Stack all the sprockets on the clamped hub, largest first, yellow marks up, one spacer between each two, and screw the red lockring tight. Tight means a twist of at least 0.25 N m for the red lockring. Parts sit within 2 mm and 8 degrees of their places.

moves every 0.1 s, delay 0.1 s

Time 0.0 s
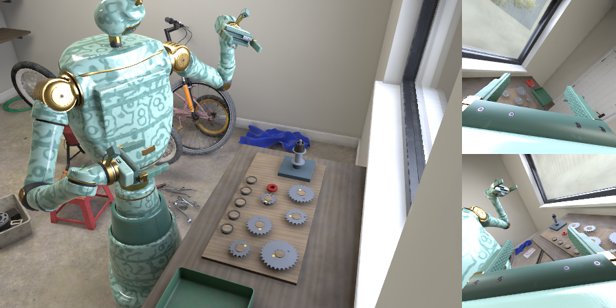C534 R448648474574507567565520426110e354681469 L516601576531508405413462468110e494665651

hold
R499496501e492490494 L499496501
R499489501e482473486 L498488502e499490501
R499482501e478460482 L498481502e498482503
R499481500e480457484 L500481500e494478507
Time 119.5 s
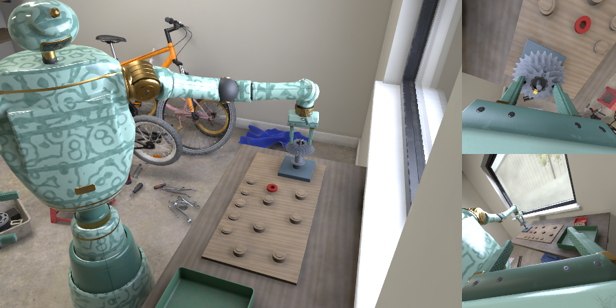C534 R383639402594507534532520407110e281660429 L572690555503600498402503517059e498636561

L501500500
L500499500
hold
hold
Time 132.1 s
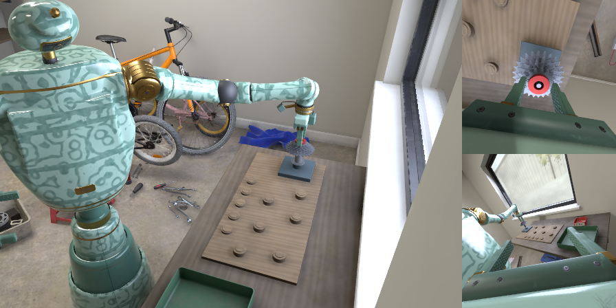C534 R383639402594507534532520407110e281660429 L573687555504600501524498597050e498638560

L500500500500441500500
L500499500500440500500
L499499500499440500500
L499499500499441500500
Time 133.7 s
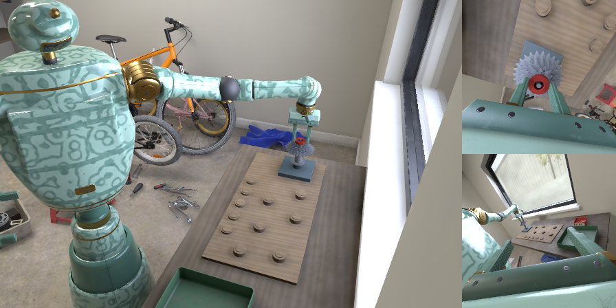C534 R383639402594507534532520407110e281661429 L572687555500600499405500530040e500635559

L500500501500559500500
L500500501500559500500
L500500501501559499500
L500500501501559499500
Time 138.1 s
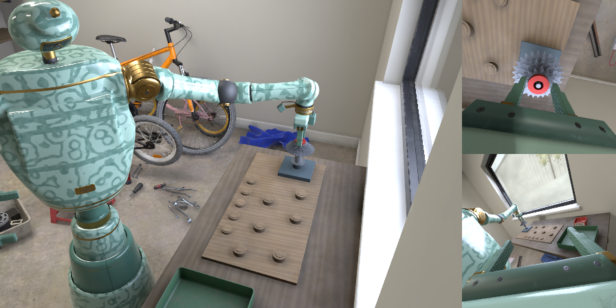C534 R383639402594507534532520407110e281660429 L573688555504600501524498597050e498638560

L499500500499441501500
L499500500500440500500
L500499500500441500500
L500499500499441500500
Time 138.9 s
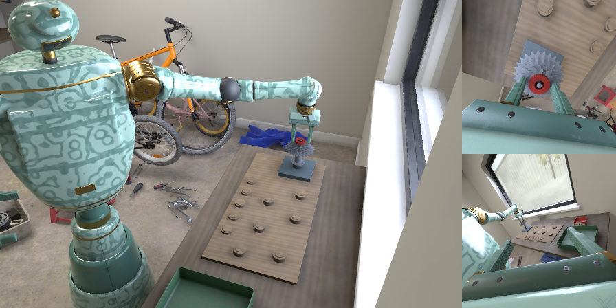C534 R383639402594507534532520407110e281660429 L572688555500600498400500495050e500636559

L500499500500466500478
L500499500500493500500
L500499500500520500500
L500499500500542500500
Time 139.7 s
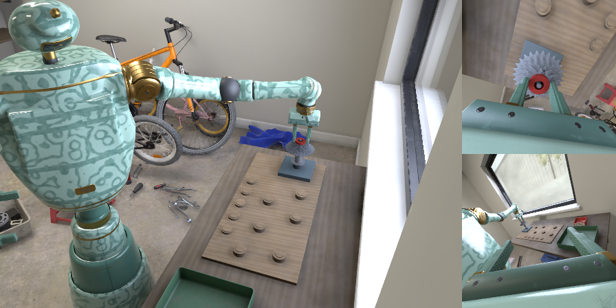C534 R383639402594507534532520407110e281661429 L572688555500600499405500530040e500636559

L500500500501559499500
L500500500500559500500
L500500500500559500500
L500500500500560500500
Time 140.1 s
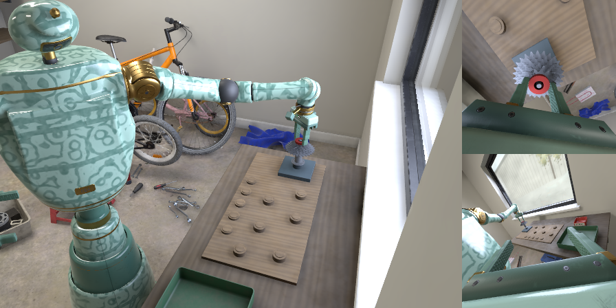C534 R383639402594507534532520407110e281661429 L573688555503600501472500596040e499638559

L500500501501560499500
L500500501501559499500
L500500501501559500500
L500500500501560500500
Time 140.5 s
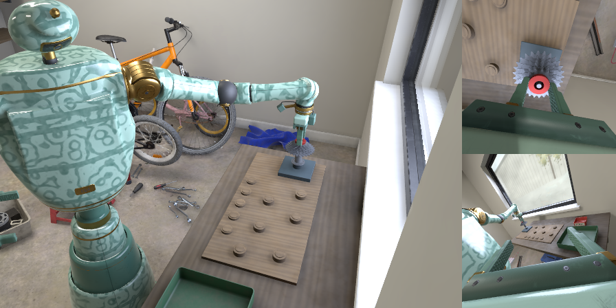C534 R383639402594507534532520407110e281661429 L573688555505600500547497588040e498639560

L500500500501560499500
L500500501501560499500
L500500501501559498500
L500500501501559498500
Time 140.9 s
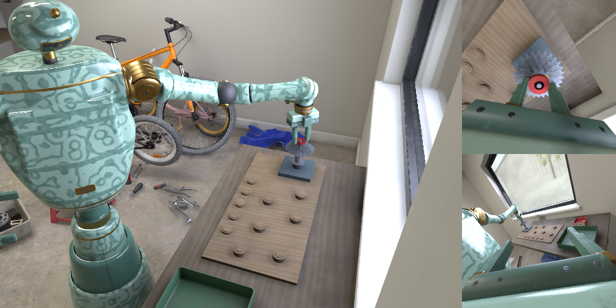C534 R383639402594507534532520407110e281661429 L572688555505600498598495520040e497640560

L500500500501560498500
L500500500500560499500
L500500500500560499500
L500500500500560499500
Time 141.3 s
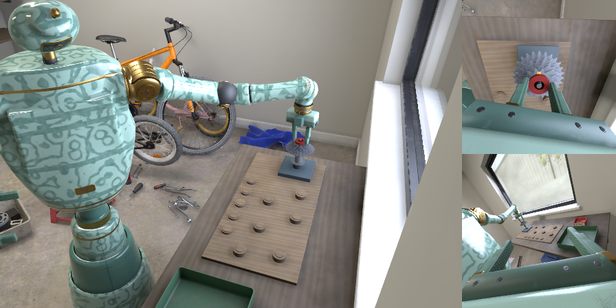C534 R383639402594507534532520407110e281661429 L572688555505600496571494430040e498640560

L500500500500559499500
L500500500500559499500
L500500500500557499500
L500500500500548499500
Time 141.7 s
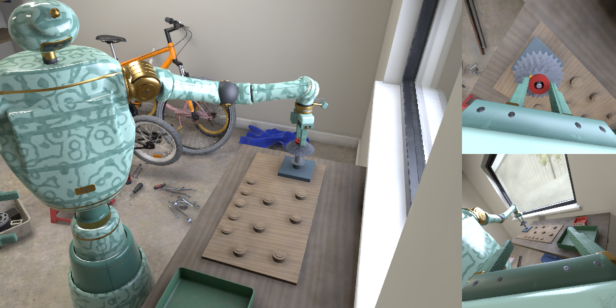C534 R383639402594507534532520407110e281661429 L572688555503600496503496400040e499639559

L500500500500537499500
L500500500500521500500
hold
hold
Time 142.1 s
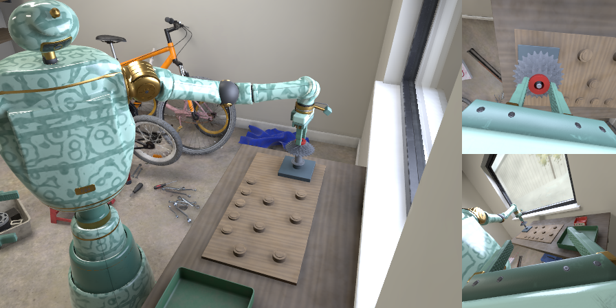C534 R383639402594507534532520407110e281661429 L572688555501600496451497413040e499638558

hold
L500500500500486500510
L500500500500471500500
L500500500499457500500e497501505
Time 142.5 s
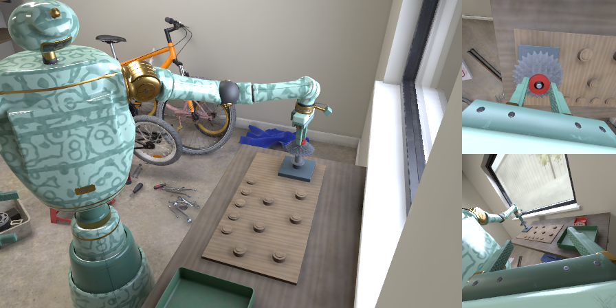C534 R383639402594507534532520407110e281661429 L572688555501600496456497410044e499638558

L500500500499447500500
L500499500500441500500
L500499500500440501500
L500500500500441501500
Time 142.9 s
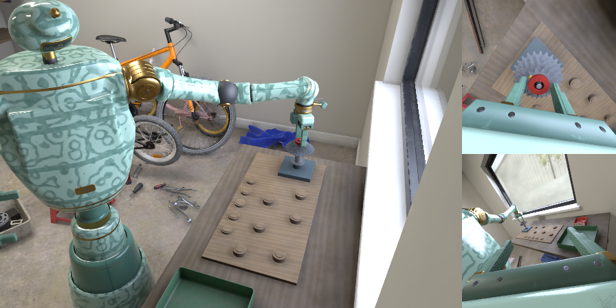C534 R383639402594507534532520407110e281661429 L573688555504600495527494404050e498639560

L500500500500441501500
L500500501499440500500
L500500501499440500500
L500499500500441501500
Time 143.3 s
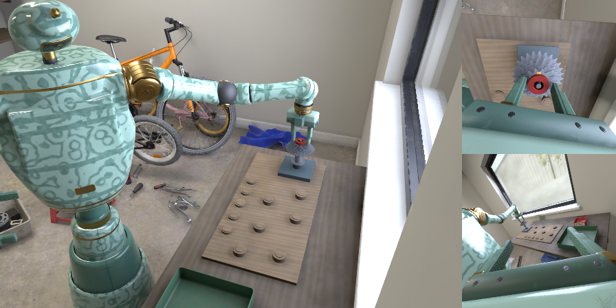C534 R383639402594507534532520407110e281661429 L573688555506600497591493460050e497640561

L500499500500440501500
L499500500500441501500
L499500501499441500500
L500499501499440500500
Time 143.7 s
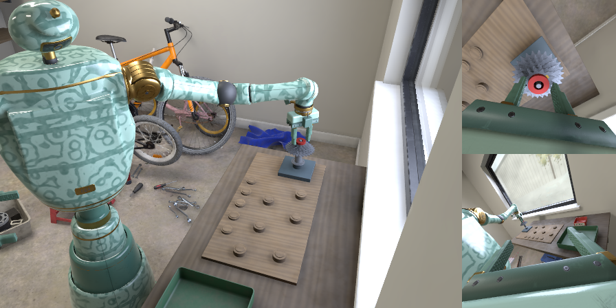C534 R383639402594507534532520407110e281661429 L573688555506600500590495544050e497640561

L500499501499440501500
L500499500499441501500
L500499500500441500500
L499500500500440500500
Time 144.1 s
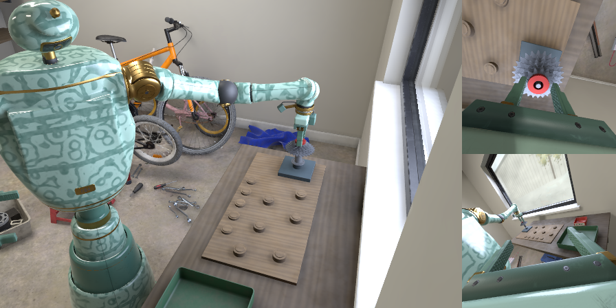C534 R383639402594507534532520407110e281661429 L573688555504600501513498599050e498638560

L499500500499441501500
L500499500499441501500
L500499500499441500500e502494501
L500499500500441500500
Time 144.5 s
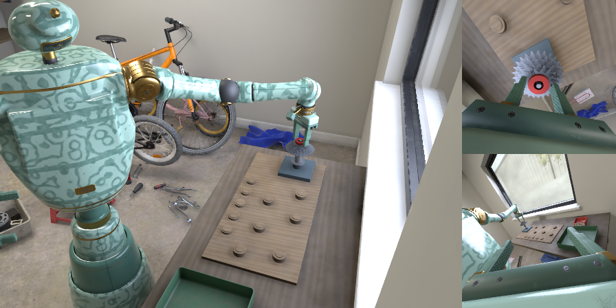C534 R383639402594507534532520407110e281661429 L573688555501600501440500580050e500637558

L499499500500441500500
L499499500499440500500
L500500500499442500500
L500500500499452501500
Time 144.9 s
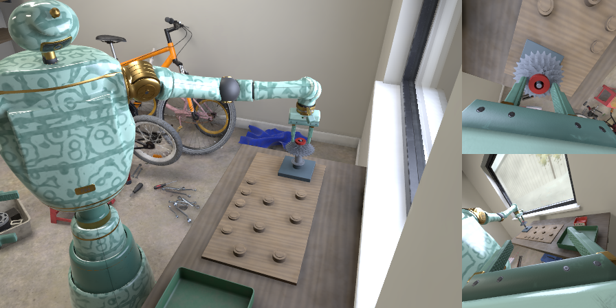C534 R383639402594507534532520407110e281661429 L572688555500600499400500506050e500635559

L500500500500466501478
L500499500500493500500
L500499500500520499500
L500499500500542499500
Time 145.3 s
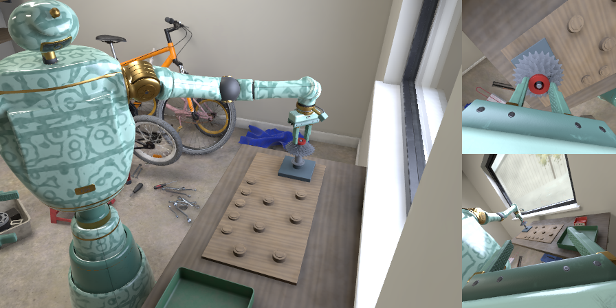C534 R383639402594507534532520407110e281661429 L572688555500600497407499464040e500635559

L500499500500554499500
L500499500501559499500
L500499500501560499500
L500500500500559500500
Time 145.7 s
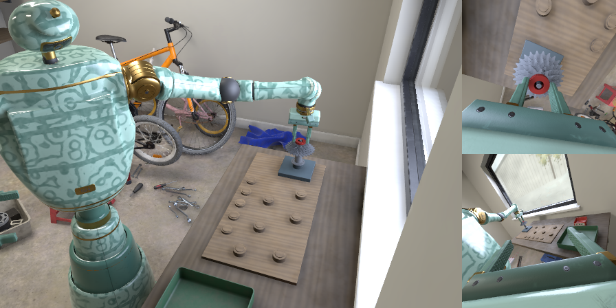C534 R383639402594507534532520407110e281661429 L572688555500600500405500530040e500636559

L500500500500559500500
L500500501500559499500
L500500501500560499500
L500500501501559500500
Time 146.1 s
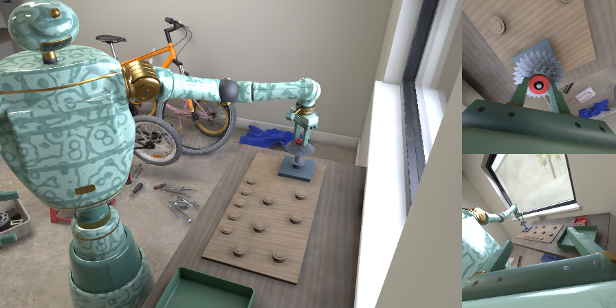C534 R383639402594507534532520407110e281660429 L573688555502600501462500592040e499637559

L500500500501560500500
L500500500501560499500
L500500501501559499500
L500500501501560499500
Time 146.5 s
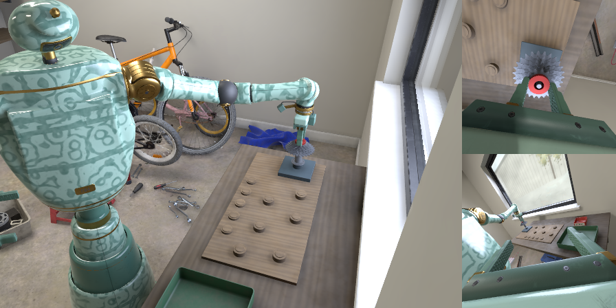C534 R383639402594507534532520407110e281660429 L573688555505600500546498589040e498639560

L500500501502559499500
L500500501502560499500
L500500501501560498500
L500500501500560498500
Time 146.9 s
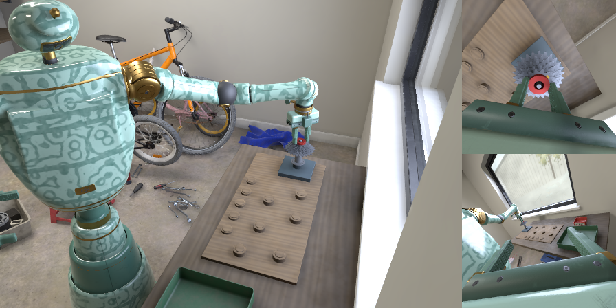C534 R383639402594507534532520407110e281661429 L572688555505600498599495511040e497640560

L501500501501559498500
L501500500501559498500
L501500500500560499500
L501500500500560499500
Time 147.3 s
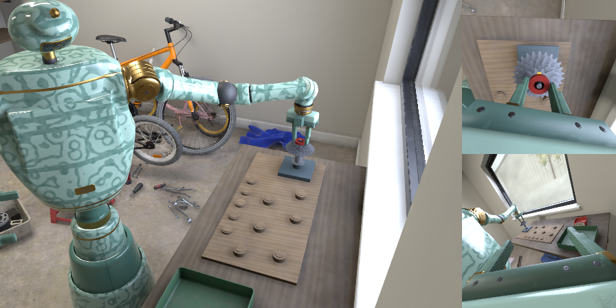C534 R383639402594507534532520407110e281661429 L572688555505600497579494439040e497640560

L500500500500559498500
L500500500500560498500
L500500500500558499500
L501500500500548500500
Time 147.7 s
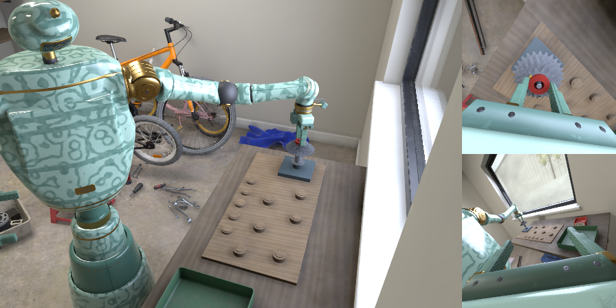C534 R383639402594507534532520407110e281661429 L572688555503600496493496400040e499639559

L501500500500536500500
L501500500500520500500
hold
L501500500500501499500
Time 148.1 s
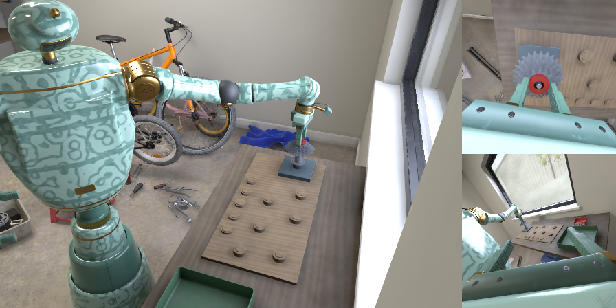C534 R383639402594507534532520407110e281661429 L572688555501600496451497413040e500638558

hold
hold
L501500500500486500510
L501500500499471500500
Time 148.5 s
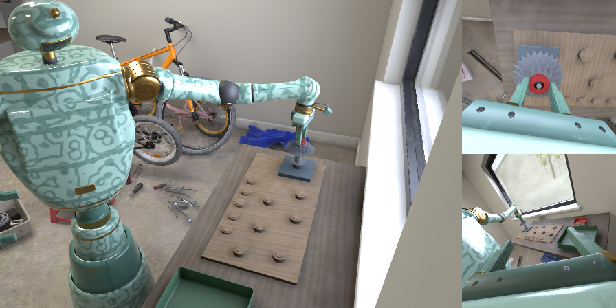C534 R383639402594507534532520407110e281661429 L572688555501600496450497413040e499638558

L500500500499457500500
L499500500500447500500e496502507
L499499501500441501500
L500499500500441501500
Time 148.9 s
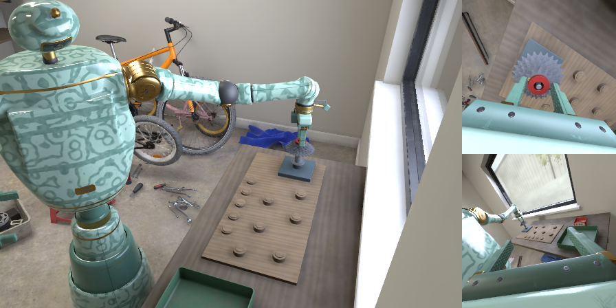C534 R383639402594507534532520407110e281661429 L573688555503600495506495400050e498639559

L500500500500441501500
L500500500500440500500
L500499500499440500500
L500500501499440501500
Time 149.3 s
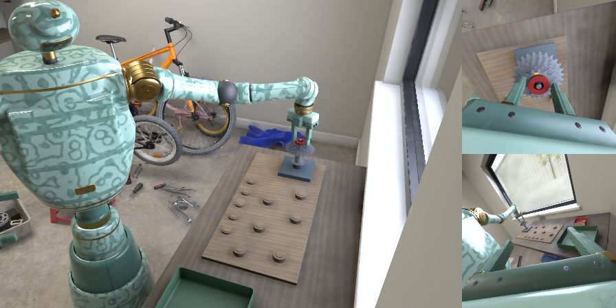C534 R383639402594507534532520407110e281661429 L573688555506600497580494441050e497640561

L500500501500440501500
L500500500500440501500
L499499500500441500500
L499499500499441500500
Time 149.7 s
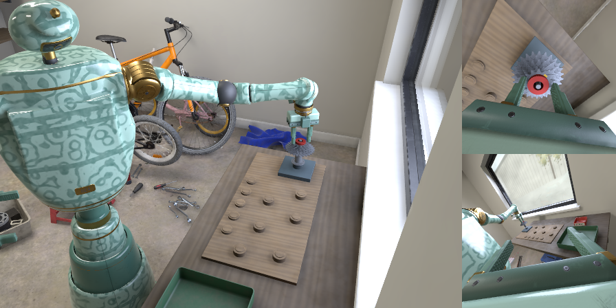C534 R383639402594507534532520407110e281661429 L573688555506600499594495535050e497639561

L500500500499440500500
L500500500499441501500
L500499500499441501500
L500499500500441501500
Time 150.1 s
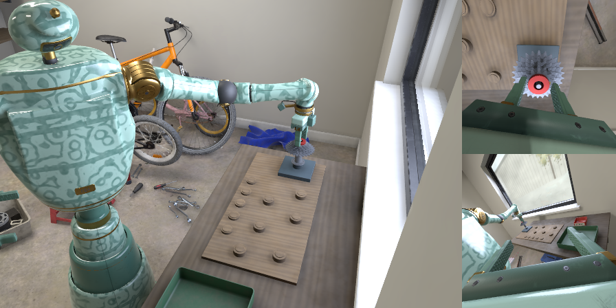C534 R383639402594507534532520407110e281661429 L573688555505600501543497590050e498639560

L499499501500440501500
L499499501499440500500
L500499500499441500500
L500500500500441500500
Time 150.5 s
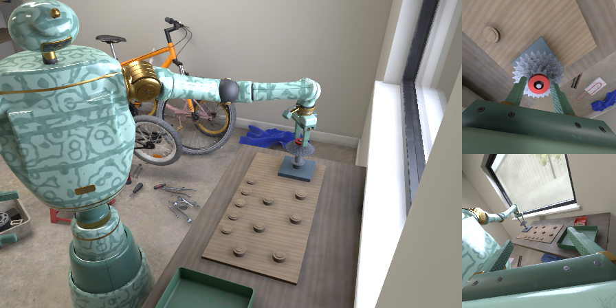C534 R383639402594507534532520407110e281661429 L573688555502600501459500591050e499637559

L500500500500441501500
L499500500499440501500
L500499500499440500500
L500499500500443500500
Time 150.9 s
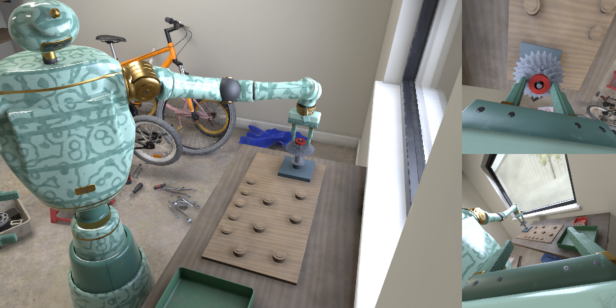C534 R383639402594507534532520407110e281661429 L573688555500600499404500527050e500635558

L500499500500452500500
L500499500500466500478
L499500500500493500500
L500500500500520499500
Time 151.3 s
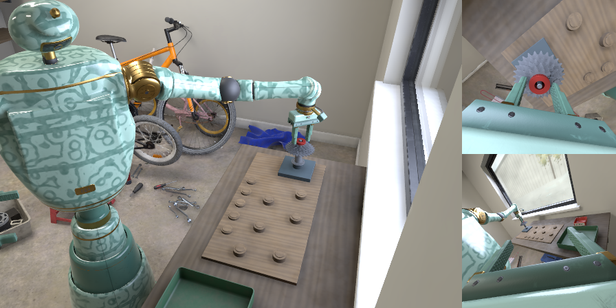C534 R383639402594507534532520407110e281661429 L572688555500600497409499459041e500635559

L500500500500542499500
L500500500500554499500
L500500501501558499500
L500500501501559499500
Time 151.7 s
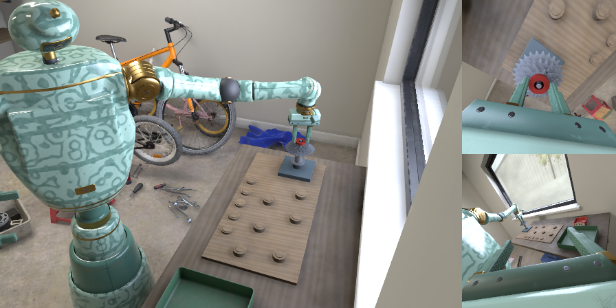C534 R383639402594507534532520407110e281661429 L572688555500600499400500509040e500636559

L500500501500560500500
L500500500500560500500
L500500500501559499500
L500500501501559499500
